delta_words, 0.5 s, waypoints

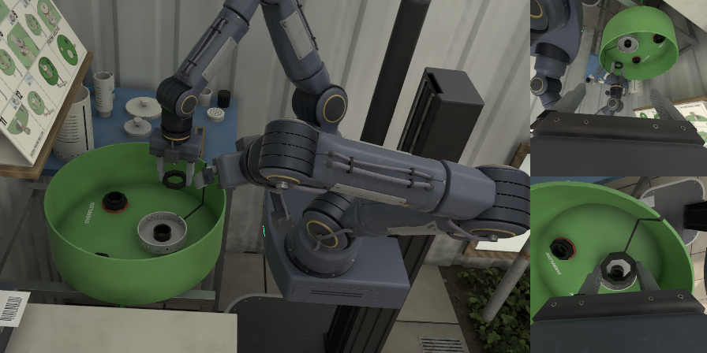R -104 835 993, 1 100 1, 99 -1 -12, 55. L 24 567 694, -27 73 63, -92 0 -39, 110. Base. Camera 1749, 8 63 77, 99 -13 0

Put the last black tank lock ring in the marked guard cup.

R left 17 down 65 near 63 ccw 21 close 13 L right 1 away 1 B499500500
